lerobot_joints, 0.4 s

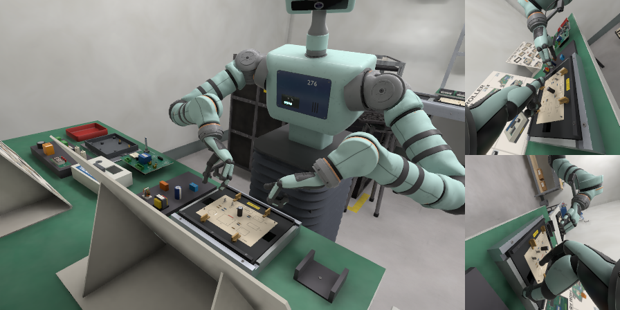R joints 58 36 -41 112 76 -76 -7, 513 -5 65, 45 6 -89, 1 100 7, 31, tips 14 6 105, 13 63 105, 5 37 62. L joints 32 53 -15 124 81 -74 13, 497 181 68, 26 -9 -96, -57 79 -23, 0, tips 54 -81 67, 19 -43 63, 4 -43 66. Torso joints 176. Camera 972 414 448, -70 -56 -43, -65 76 7
{"right_j1.pos": 57.5, "right_j2.pos": 36.2, "right_j3.pos": -41.0, "right_j4.pos": 111.9, "right_j5.pos": 75.8, "right_j6.pos": -76.1, "right_j7.pos": -6.9, "right_grip.pos": 39, "right_thumb_x.pos": 14.3, "right_thumb_y.pos": 5.8, "right_thumb_z.pos": 104.8, "right_index_x.pos": 12.7, "right_index_y.pos": 62.9, "right_index_z.pos": 105.3, "right_middle_x.pos": 5.3, "right_middle_y.pos": 36.8, "right_middle_z.pos": 62.4, "left_j1.pos": 31.5, "left_j2.pos": 53.4, "left_j3.pos": -14.6, "left_j4.pos": 123.8, "left_j5.pos": 81.2, "left_j6.pos": -73.9, "left_j7.pos": 12.7, "left_grip.pos": 0, "left_thumb_x.pos": 54.0, "left_thumb_y.pos": -80.7, "left_thumb_z.pos": 67.3, "left_index_x.pos": 18.8, "left_index_y.pos": -42.6, "left_index_z.pos": 62.7, "left_middle_x.pos": 4.2, "left_middle_y.pos": -43.2, "left_middle_z.pos": 65.6, "t1.pos": 176.0}

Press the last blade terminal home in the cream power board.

{"right_j1.pos": 52.3, "right_j2.pos": 46.2, "right_j3.pos": -37.4, "right_j4.pos": 114.9, "right_j5.pos": 83.0, "right_j6.pos": -74.8, "right_j7.pos": -15.3, "right_grip.pos": 28, "right_thumb_x.pos": 13.0, "right_thumb_y.pos": 15.0, "right_thumb_z.pos": 104.6, "right_index_x.pos": 12.7, "right_index_y.pos": 62.9, "right_index_z.pos": 105.3, "right_middle_x.pos": 5.3, "right_middle_y.pos": 36.9, "right_middle_z.pos": 62.6, "left_j1.pos": 48.1, "left_j2.pos": 48.8, "left_j3.pos": -27.3, "left_j4.pos": 109.6, "left_j5.pos": 101.4, "left_j6.pos": -83.7, "left_j7.pos": -2.6, "left_grip.pos": 0, "left_thumb_x.pos": 54.0, "left_thumb_y.pos": -80.8, "left_thumb_z.pos": 67.2, "left_index_x.pos": 18.8, "left_index_y.pos": -42.6, "left_index_z.pos": 62.6, "left_middle_x.pos": 4.2, "left_middle_y.pos": -43.1, "left_middle_z.pos": 65.2, "t1.pos": 176.5}
